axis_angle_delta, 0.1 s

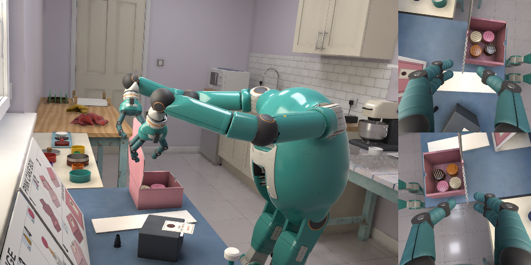R 623 -180 212, 4 53 -85, 100 -8 0, 32, tips 0 -25 145, 12 25 146, -12 25 146. L 626 113 214, 4 -53 -85, -100 -8 0, 42, tips 0 30 145, 12 -29 147, -12 -29 147. Base. Camera 894 1283 560, -35 -91 -21, -94 34 9

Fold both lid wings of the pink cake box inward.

right position: 0.1 1.0 -1.6; gripper: 2.3; thumb: 0.0 0.5 0.0; index: 0.0 -0.5 0.0; middle: 0.0 -0.5 0.0
left position: 0.1 -1.1 -1.6; gripper: 3.5; thumb: 0.0 -0.2 0.0; index: 0.0 0.1 0.0; middle: 0.0 0.1 0.0
base: 0.0 0.0 0.0
